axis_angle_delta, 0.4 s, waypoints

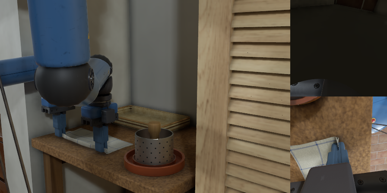R 370 -23 17, 0 0 -100, -99 12 0, 2. L 396 185 17, 0 0 -100, 99 -13 0, 2. Base. Camera -269 -640 330, 80 58 -19, 58 -81 -1

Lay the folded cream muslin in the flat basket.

right position: 0.3 0.0 0.3; rotation: -0.30 -0.95 -0.01 0.5; gripper: 0.0
left position: 0.3 0.0 0.3; rotation: -0.29 -0.96 0.00 0.4; gripper: 0.0
base: 0.0 0.0 0.0
